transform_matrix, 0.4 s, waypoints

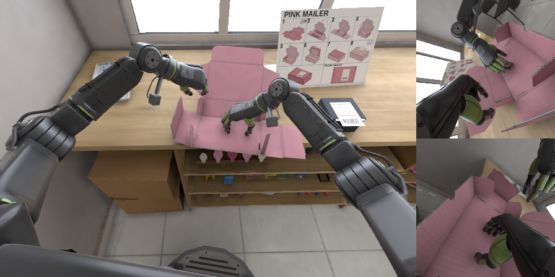R 554 -31 817, 1 0 -100, 10 99 0, 52, tips 15 12 124, 21 79 125, 4 80 125, -12 82 122, -27 83 109. L 613 124 927, 47 0 -88, -10 99 -5, 16, tips 15 -25 125, 15 -68 126, 6 -43 74, -10 -40 66, -22 -39 59. Base. Head 8 53. Camera 93 10 1370, 60 8 -80, 14 -99 0
right matrix: -0.995 0.104 0.012 0.554 0.104 0.995 -0.001 -0.031 -0.012 0.000 -1.000 0.817; gripper: 0.052; thumb: 0.015 0.012 0.124; index: 0.021 0.079 0.125; middle: 0.004 0.080 0.125; ring: -0.012 0.082 0.122; little: -0.027 0.083 0.109
left matrix: -0.876 -0.100 0.472 0.613 -0.112 0.994 0.003 0.124 -0.470 -0.051 -0.881 0.927; gripper: 0.016; thumb: 0.015 -0.025 0.125; index: 0.015 -0.068 0.126; middle: 0.006 -0.043 0.074; ring: -0.010 -0.040 0.066; little: -0.022 -0.039 0.059
base: 0.000 0.000 0.000
head: 0.141 0.924

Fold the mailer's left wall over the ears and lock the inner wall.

right matrix: -0.994 0.109 -0.002 0.552 0.109 0.993 -0.038 -0.034 -0.002 -0.038 -0.999 0.800; gripper: 0.059; index: 0.021 0.087 0.126; middle: 0.003 0.085 0.126; ring: -0.012 0.081 0.122
left matrix: -0.875 -0.103 0.474 0.618 -0.116 0.993 0.001 0.125 -0.471 -0.054 -0.881 0.907; index: 0.015 -0.069 0.126; little: -0.021 -0.039 0.060
head: 0.143 0.922
